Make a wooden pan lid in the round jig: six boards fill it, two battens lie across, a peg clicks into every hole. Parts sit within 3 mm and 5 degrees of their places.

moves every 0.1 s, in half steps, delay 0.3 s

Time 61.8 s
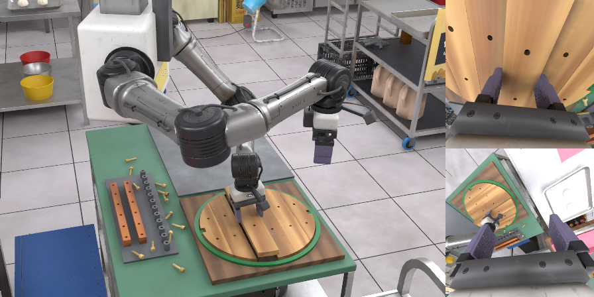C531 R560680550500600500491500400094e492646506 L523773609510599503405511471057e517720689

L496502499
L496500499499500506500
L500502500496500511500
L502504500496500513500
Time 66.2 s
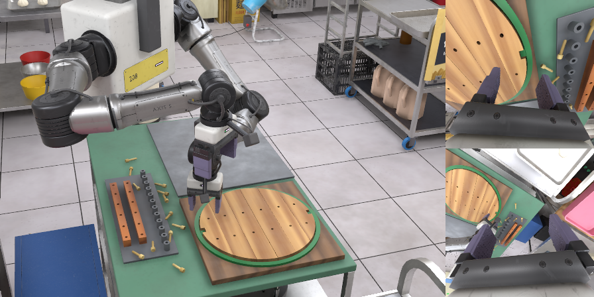C531 R494680533500600500445500416094e413646525 L488760602501600500402501519064e523717676

B474515434
B477512441
B480509449
B483506457
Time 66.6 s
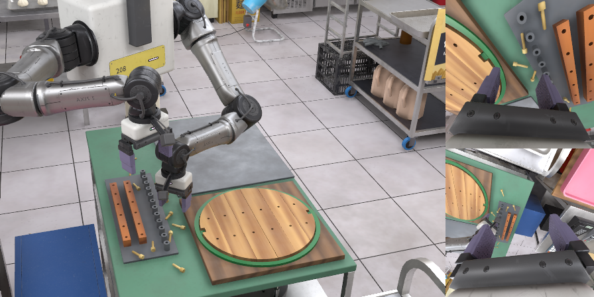C531 R456680536500600500428500431094e375646547 L466760605501600500409501541064e516717668

B486505467
B490503477
B495501487
hold
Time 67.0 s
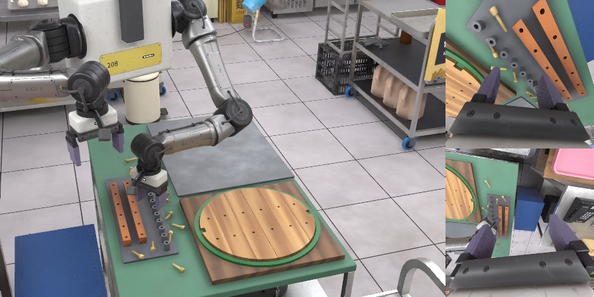C531 R428680542500600500418500443094e350646566 L449760608501600500416501555064e509717663

hold
hold
hold
L495506507500490500500
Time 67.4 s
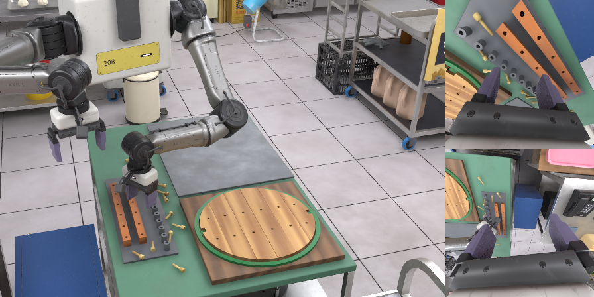C531 R420680544500600500415500447094e344646572 L443760610501600500419501559064e506717662

L493512516500478500470
L485522529500460500500
L478532538500444500500
L475538545500436500500
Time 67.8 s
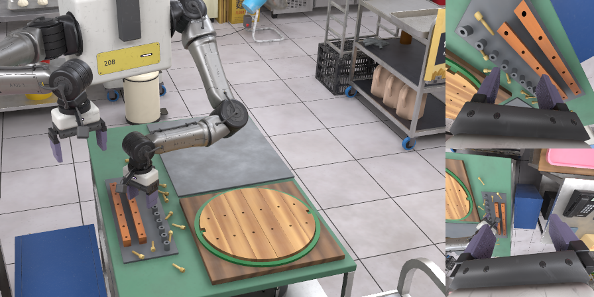C531 R420680544500600500415500447094e344646571 L444761610501600500417501556064e506718662

L474538547500432500500
L475538545500434500500
L475536543498438500500
L481526532498452500500
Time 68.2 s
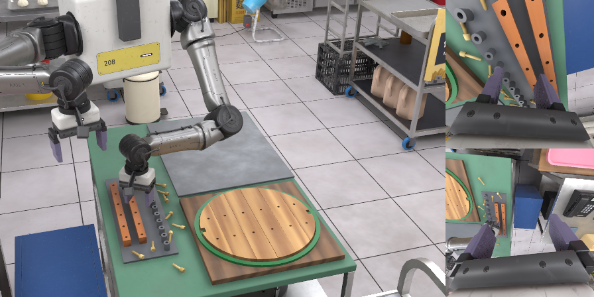C531 R420680544500600500415500447094e344646571 L439767618501600500402500522051e502726670

L490516522500470500500
L495508509500486500500
hold
hold
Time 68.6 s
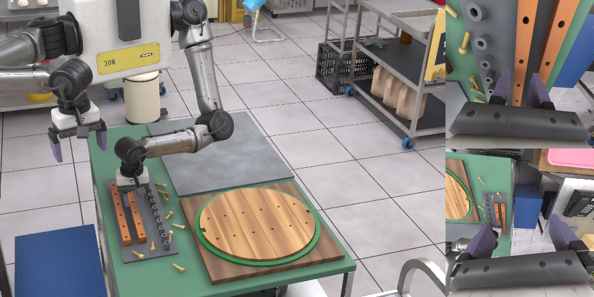C531 R420680544500600500415500447094e344646571 L434774627500600500403500477034e495735681

hold
L502510500
L502522500
L500528500
